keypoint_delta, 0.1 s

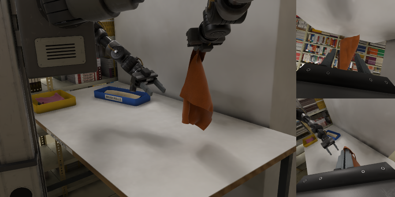R 168 129 1023, -10 44 89, 99 -1 12, 2. L 23 330 1190, 54 42 -73, 80 0 60, 59. Base. Camera 514, -1 29 96, 100 4 0

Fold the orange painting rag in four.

R500500500504500500495500499 B500500500
